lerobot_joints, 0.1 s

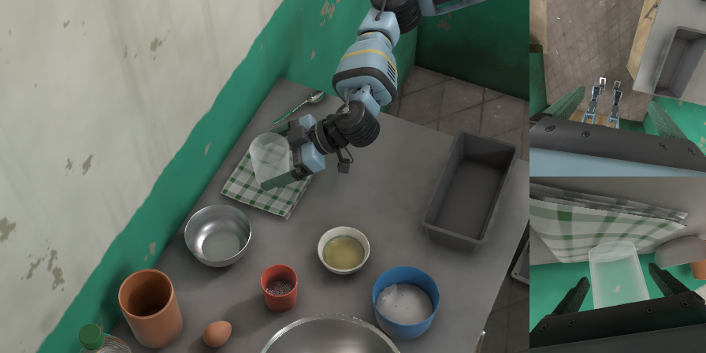R joints 81 60 -63 78 15 -74 -94, 613 -638 62, 44 -76 -48, 86 50 0, 104. L joints 140 6 -89 82 118 -97 78, 431 -33 279, 0 0 -100, 0 -100 0, 110. Torso joints 448. Camera 1504 -47 1501, -48 -33 -81, -46 88 -8
{"right_j1.pos": 80.8, "right_j2.pos": 60.5, "right_j3.pos": -63.5, "right_j4.pos": 77.9, "right_j5.pos": 14.5, "right_j6.pos": -74.3, "right_j7.pos": -94.3, "right_grip.pos": 95, "left_j1.pos": 140.3, "left_j2.pos": 6.2, "left_j3.pos": -89.3, "left_j4.pos": 82.5, "left_j5.pos": 118.0, "left_j6.pos": -97.2, "left_j7.pos": 78.3, "left_grip.pos": 100, "t1.pos": 448.2}

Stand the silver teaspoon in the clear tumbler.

{"right_j1.pos": 81.8, "right_j2.pos": 61.1, "right_j3.pos": -63.0, "right_j4.pos": 79.6, "right_j5.pos": 15.3, "right_j6.pos": -75.9, "right_j7.pos": -95.4, "right_grip.pos": 95, "left_j1.pos": 140.4, "left_j2.pos": 6.2, "left_j3.pos": -89.3, "left_j4.pos": 82.5, "left_j5.pos": 118.0, "left_j6.pos": -97.2, "left_j7.pos": 78.3, "left_grip.pos": 100, "t1.pos": 448.2}
